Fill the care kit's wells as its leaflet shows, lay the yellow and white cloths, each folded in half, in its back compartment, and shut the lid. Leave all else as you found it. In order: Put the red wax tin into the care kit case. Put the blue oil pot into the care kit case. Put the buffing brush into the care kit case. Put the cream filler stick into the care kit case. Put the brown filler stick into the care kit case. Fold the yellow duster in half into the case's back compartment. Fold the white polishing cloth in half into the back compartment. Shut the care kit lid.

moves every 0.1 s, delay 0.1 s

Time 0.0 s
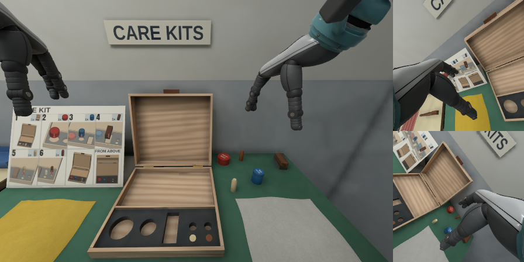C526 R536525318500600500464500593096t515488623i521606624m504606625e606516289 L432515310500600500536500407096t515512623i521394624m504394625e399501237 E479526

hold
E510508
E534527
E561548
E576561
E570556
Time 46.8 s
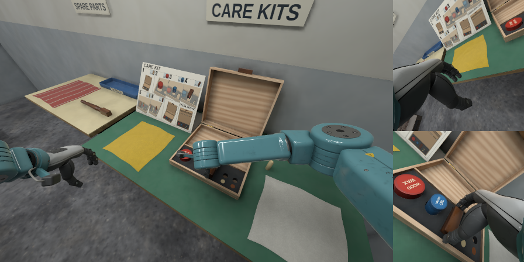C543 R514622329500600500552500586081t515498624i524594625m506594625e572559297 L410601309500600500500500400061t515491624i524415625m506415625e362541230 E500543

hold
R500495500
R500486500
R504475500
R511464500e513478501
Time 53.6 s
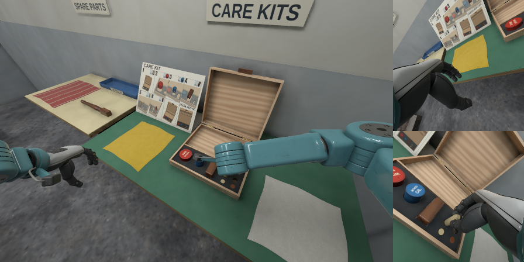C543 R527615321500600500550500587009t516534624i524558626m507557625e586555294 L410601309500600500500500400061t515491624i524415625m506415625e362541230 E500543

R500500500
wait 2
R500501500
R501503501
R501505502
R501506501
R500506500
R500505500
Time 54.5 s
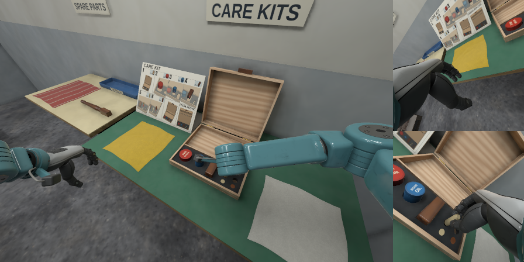C543 R527617321500600500550500587009t516534624i524558626m507557625e586556294 L410601309500600500500500400061t515491624i524415625m506415625e362541230 E500543

R500505500
R500506500
R500506500
R500506500
R500504500
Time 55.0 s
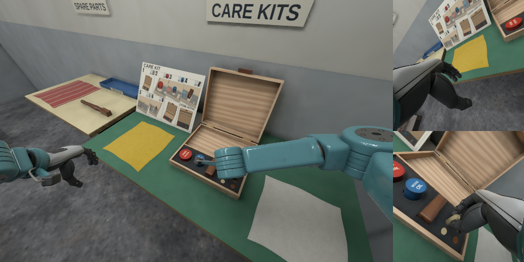C543 R527620321500600500550500587009t516534624i524558626m507557625e586558293 L410601309500600500500500400061t515491624i524415625m506415625e362541230 E500543

Re498497502
hold
hold
hold
Rt501511497i499493498m499495498
Rt500499500i500499500m500499500
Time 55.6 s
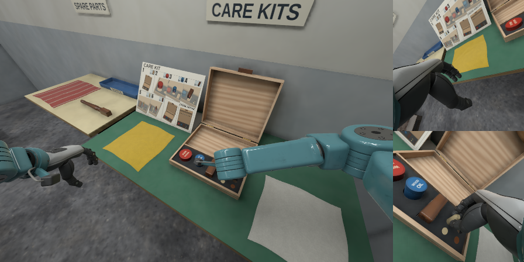C543 R527621321500600500550500587009t516534624i524558626m507557625e586557294 L410600309500600500500500400061t515491624i524415625m506415625e362541230 E500543

Ri500501500m500501500
Rt500499500i499502500m500502500
Rt500499500i499503500m500503500
Rt500498500i500503500m500503500
Rt500492500i500510500m500511500
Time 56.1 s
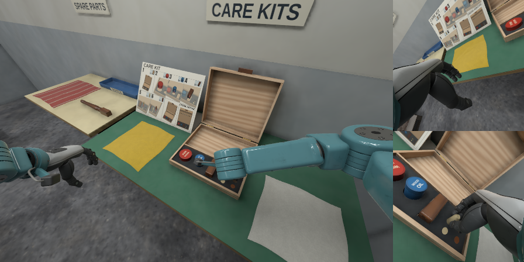C543 R527621321500600500550500587013t515531625i524560626m506558625e586557294 L410600309500600500500500400061t515491624i524415625m506415625e362541230 E500543

Rt500491500i500509499
Rt500495500
hold
hold
hold
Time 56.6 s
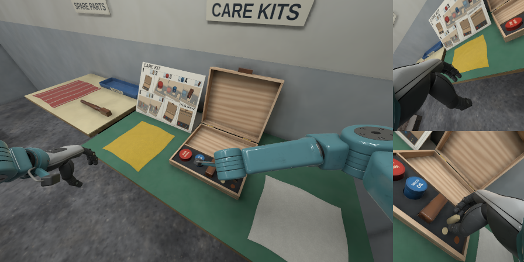C543 R527621321500600500550500587031t515523625i524570625m506569625e586557294 L410600309500600500500500400061t515491624i524415625m506415625e362541230 E500543

hold
R500499500
hold
R500499500
R500493500
R500484500
R505474502
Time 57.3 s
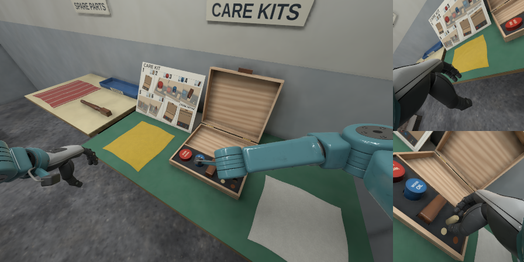C543 R527618321500600500550500587031t515524625i524570625m506570625e586557294 L410600309500600500500500400061t515491624i524415625m506415625e362541230 E500543

R513467506500499500500
R523472510500494500500
R533485513500487500500e539482480
R542495517500482499500e547485471
R548499520500481500500e549489463
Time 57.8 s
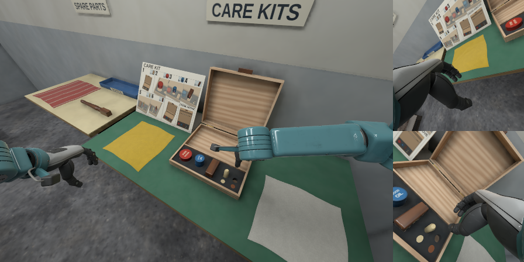C543 R539607326500600500538500592031t515524625i524570625m506570625e598548289 L410601309500600500500500400061t515491624i524415625m506415625e362541230 E500543

R551501521500481500500e546492459
R553500521500481500500e538493459
R552500521500481500500e532493461
R552500522500481500500
R552500522500481500500
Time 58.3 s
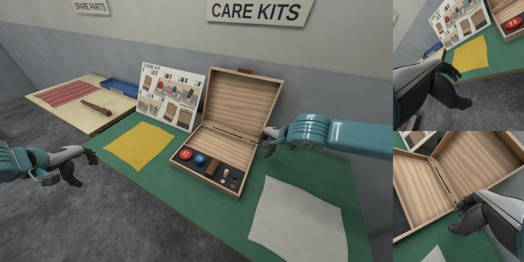C543 R563607336500600500507500600031t515524625i524570625m506570625e620543269 L410601309500600500500500400061t515491624i524415625m506415625e362541230 E500543

R552500522500481500500
R552500521500481500500
R552500521501481500500
R550500521501481500500
R545500520501481499500
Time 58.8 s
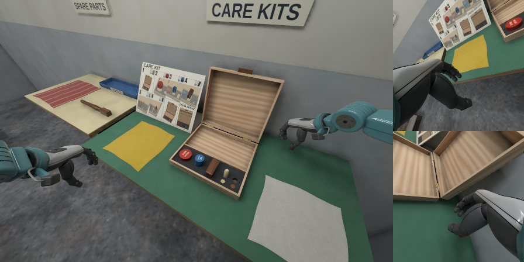C543 R595607349499600500470500595031t515524625i524570625m506570625e625543259 L410600309500600500500500400061t515491624i524415625m506415625e362541230 E500543

R536502516500484499500
R527504511500489500500
R518508507501494500500
R511512504
R506512502500499499500
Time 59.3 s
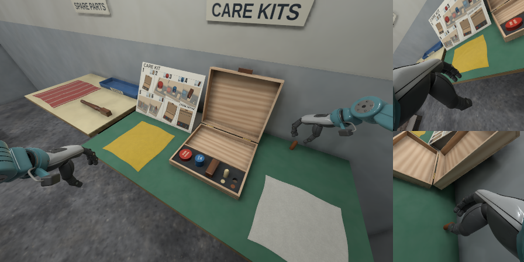C543 R610609355499600500450499587031t515524625i524570625m506570625e621547266 L410600309500600500500500400061t515491624i524415625m506415625e362541230 E500543

hold
hold
R499500500
hold
hold
R503504507
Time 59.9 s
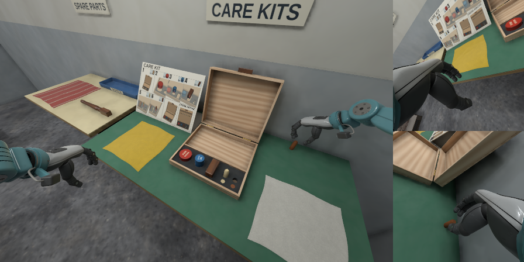C543 R611611356500600500450500587031t515524625i524570625m506570625e620548267 L410600309500600500500500400061t515491624i524415625m506415625e362541230 E500543

R506509513
R506517512
R504521507
R502522502e491509508
R500518501e494506505
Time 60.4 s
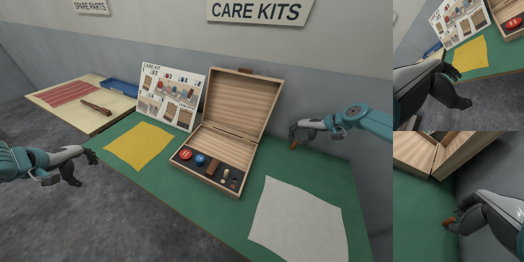C543 R613619360500600500450500587031t515524625i524570625m506570625e615553273 L410600309500600500500500400061t515491624i524415625m506415625e362541230 E500543

R500510500
hold
hold
hold
Rt500504500i500498500m500497500
Rt500506500i500496500m500495500
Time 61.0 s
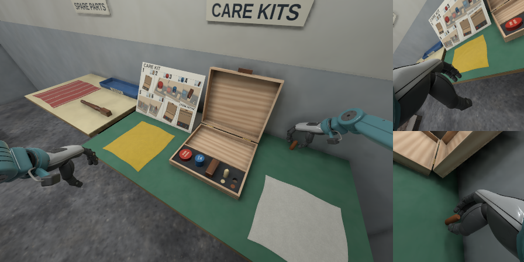C543 R613623360500600500450500587031t515524625i524570625m506570625e614555274 L410600309500600500500500400061t515491624i524415625m506415625e362541230 E500543

R500500500t500506500i500496500m500495500
Rt500505500i500495500m500495500
Rt500505500i500495500m500495500
Rt500505500i500495500m500495500
Rt500505500i500495500m500495500
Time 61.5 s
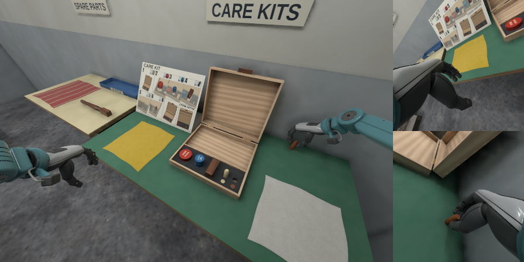C543 R613623360500600500450500587018t516531625i524564625m506563625e614555274 L410600309500600500500500400061t515491624i524415625m506415625e362541230 E500543

Rt500505500i500495500m500495500
Rt500502500i500499500m500499500
Rt501510497i499496499m500496498
Rt502519493i498492497m499493496
Rt502524489i498489495m499489494
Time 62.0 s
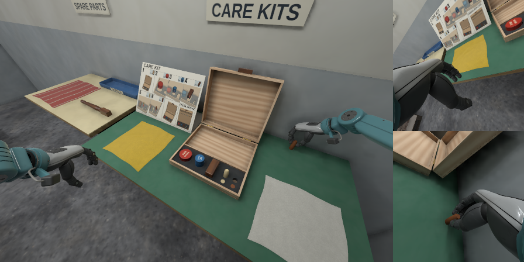C543 R613623360500600500450500587011t516534625i524561626m506559626e614555274 L410600309500600500500500400061t515491624i524415625m506415625e362541230 E500543

R500499500t502522491
R500491500t502523491i498486495m500488495
R499481499t502522491m500489495
R495467494
R490460487500501500500
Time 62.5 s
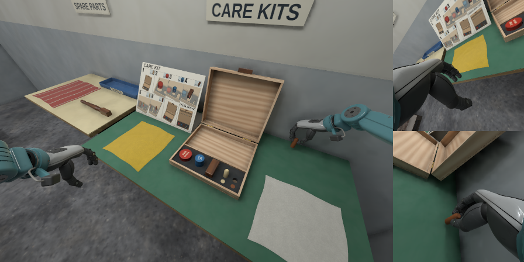C543 R613617360500600500450500587009t516536624i524561625m507558625e615552273 L410600309500600500500500400061t515491624i524415625m506415625e362541230 E500543

R482466483500505500500
R473479480499509500500
R463491478499514501500
R455497476500518501500e510488482
R451500474500519501500
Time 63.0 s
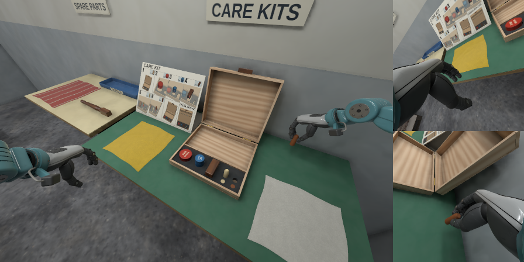C543 R599605350501600500465501594009t516536624i524561625m507558625e625543260 L410600309500600500500500400061t515491624i524415625m506415625e362541230 E500543

R450500474500519501500
R451500474500519501500
R450500475500520501500
R451499475500520501500
R451500475500520500500e482501530
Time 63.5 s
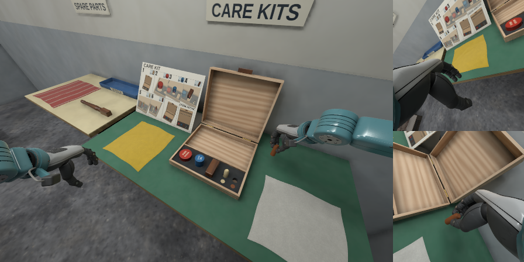C543 R573605336500600500500500600009t516536624i524561625m507558625e625541260 L410600309500600500500500400061t515491624i524415625m506415625e362541230 E500543

R451500475500520500500e476499537
R451500474500520501500
R453500474499520500500
R455500476499519500500
R465502482500516500500
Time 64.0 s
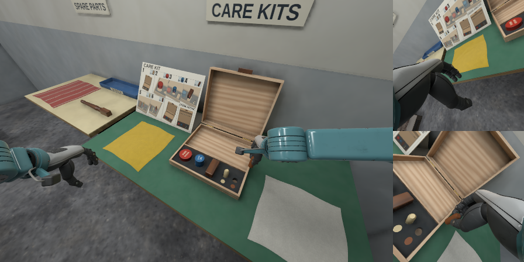C543 R549604323500600500532500595009t516536624i524561625m507558625e611543279 L410601309500600500500500400061t515491624i524415625m506415625e362541230 E500543

R477506488500513500500e468506522
R485513491499508500500
R487520492
R492522496
R497519499
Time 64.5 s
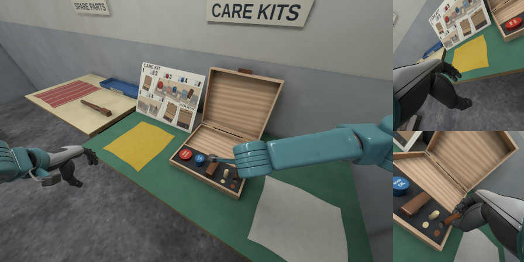C543 R536610316500600500550500587009t516536624i524561625m507558625e595548291 L410601309500600500500500400061t515491624i524415625m506415625e362541230 E500543

R500511500
hold
R500500500
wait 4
R500501500
R501503499
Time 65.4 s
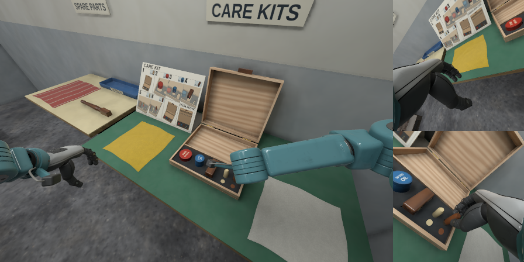C543 R535615316500600500550500587009t516536624i524561625m507558625e594552291 L410601309500600500500500400061t515491624i524415625m506415625e362541230 E500543

R501505499
R500506500
R500506500
R500506500
R500506500501500500500
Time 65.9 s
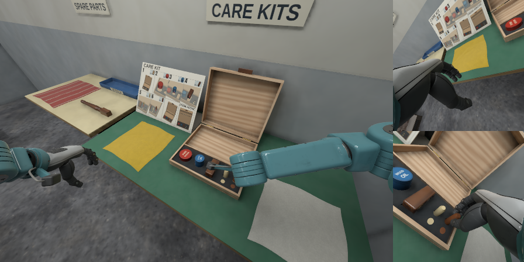C543 R535617316500600500550500587009t516536624i524561625m507558625e594553291 L410601309500600500500500400061t515491624i524415625m506415625e362541230 E500543

R500505500
R500505500
R500505500
R500504500
R500502500
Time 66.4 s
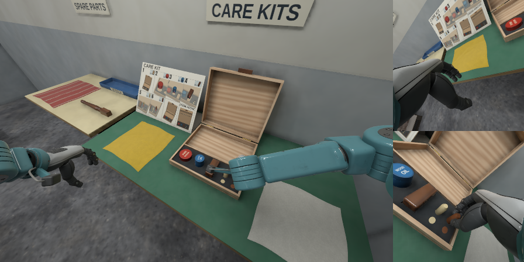C543 R535621316500600500550500587009t516536624i524561625m507558625e594555290 L410601309500600500500500400061t515491624i524415625m506415625e362541230 E500543

hold
hold
Rt501511497i499493498m499494498 L503501505500502500500
Rt500501500i500499500m500499500 L507501511500503500500
Rt500499500i500501500m500501500 L512502518500505500500
R500499500t500499500i500502500m500502500 L515503524500506500500
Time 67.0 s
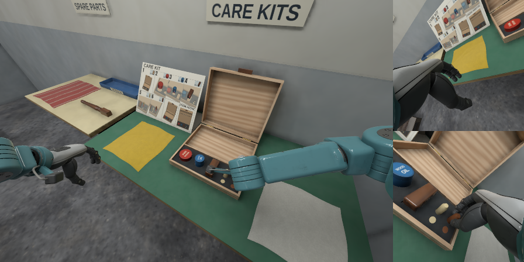C543 R535621316500600500550500587010t516535624i525561625m506559625e594555290 L412601311500600500498500400061t515491624i524415625m506415625e362542233 E500543

Rt500499500i500503500m500503500 L519503529500508500500
R500498500t500498500i500503500m500503500 L522503533501509500500
R500490500t500491500i499508500m500510500e500491502 L523503535501510500500
R499481501t500486500i499512500m500513500 L523504535500510500500e514509537
R493471504t500482500i499516500m500517500 L523504535500509500500e516506536
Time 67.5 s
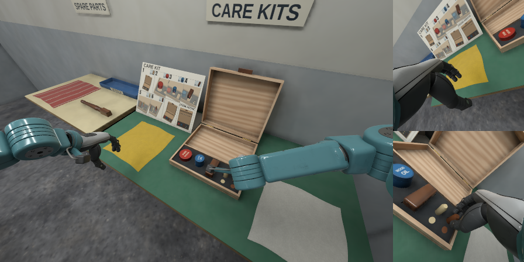C543 R535619316500600500550500587018t516531625i524566626m506564625e594553291 L422603327500600500483500402061t515491624i524415625m506415625e366549250 E500543

R483467509t500482500i500517500m500517500 L523503535501509500500
R469476517i500510500 L522504535501509500500
R457490523 L522504536501510500500
R452498525500501500500 L522504536500510500500
R451500525500501500500e450500513 L523503535500509500500
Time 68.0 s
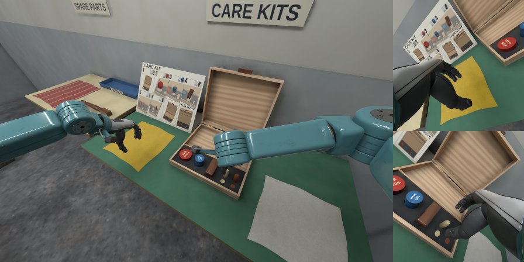C543 R523607323500600500550500587060t515510625i524585626m506585625e583548296 L434605346500600500465500406061t515491624i524415625m506415625e377553269 E500543

R451500525e449498509 L521503532501509500500
R452500526e451500505 L518503528501510500500
R457501523e456502501 L515504523501507500500
R465503518e462503499 L512505517501504500500
R476505513 L507506511
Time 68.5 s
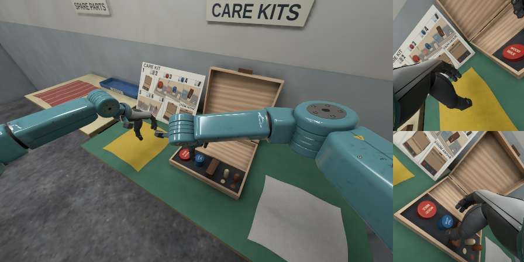C543 R498607336500600499551500586061t516509625i524585626m506585625e556548301 L445607362500600500450500413061t515491624i524415625m506415625e391555283 E500543

R485508508 L504508506
R493506504e493508498 L502505503500500500500
L500502501
hold
hold
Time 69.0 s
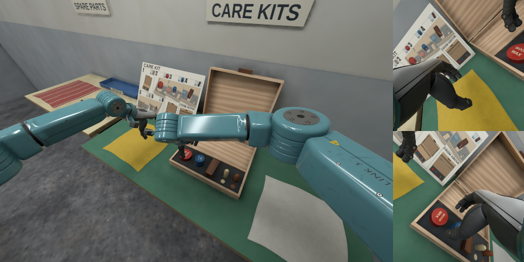C543 R490609340500600500551500586061t516509625i524585626m506585625e548551300 L447609366500600500449500414061t515491624i524415625m506415625e394557286 E500543

hold
B502504500
B506513500
B512526500
B517537500
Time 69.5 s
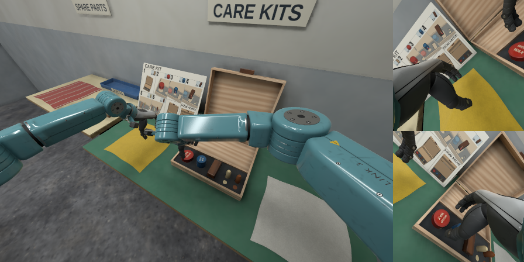C543 R490609340500600500551500586061t516509625i524585626m506585625e548551299 L447609366500600500449500414061t515491624i524415625m506415625e395557285 E500543

B521546500
B523551499
B524551499
B522547500
B518540500
